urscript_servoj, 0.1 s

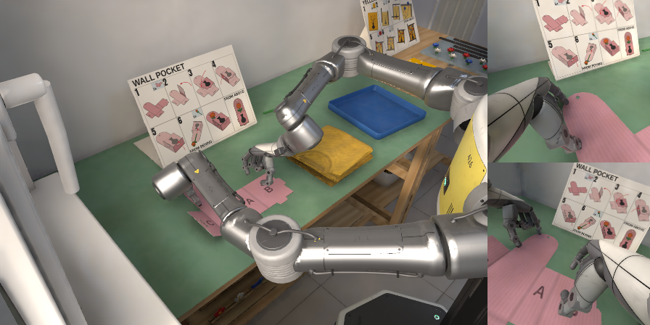R joints 78 48 -79 109 -135 80 -61, 619 -89 47, 15 26 -95, 87 -49 0, 30, tips 14 19 123, 16 83 124, 6 47 80, -11 44 72. L joints 71 27 -63 57 97 -48 8, 789 4 18, -28 -37 -89, -83 56 2, 50, tips 11 -5 134, 17 -96 136, 6 -47 80, -11 -43 71. Torso joints 618. Base. Camera 381 790 858, 23 -74 -64, -95 -31 2
servoj([1.3629, 0.8434, -1.3747, 1.9071, -2.3569, 1.3911, -1.0705]) # right
rq_move(182) # right
set_thumb([0.014, 0.019, 0.123]) # right
set_index([0.016, 0.083, 0.124]) # right
set_middle([0.006, 0.047, 0.080]) # right
set_ring([-0.011, 0.044, 0.072]) # right
servoj([1.2398, 0.4660, -1.0962, 0.9950, 1.6905, -0.8447, 0.1399]) # left
rq_move(131) # left
set_thumb([0.011, -0.005, 0.134]) # left
set_index([0.017, -0.096, 0.136]) # left
set_middle([0.006, -0.047, 0.080]) # left
set_ring([-0.011, -0.043, 0.071]) # left
set_torso([0.618])
set_base([0.000, 0.000, 0.0000])

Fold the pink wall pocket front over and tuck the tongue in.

servoj([1.3819, 0.9133, -1.4117, 1.8885, -2.2811, 1.4038, -1.1981]) # right
rq_move(185) # right
set_thumb([0.014, 0.019, 0.122]) # right
set_index([0.016, 0.080, 0.124]) # right
set_middle([0.006, 0.046, 0.080]) # right
set_ring([-0.010, 0.043, 0.072]) # right
servoj([1.2207, 0.4541, -1.0920, 0.9769, 1.6954, -0.8337, 0.1029]) # left
rq_move(133) # left
set_thumb([0.011, -0.006, 0.134]) # left
set_index([0.016, -0.097, 0.136]) # left
set_ring([-0.010, -0.043, 0.072]) # left
set_torso([0.617])
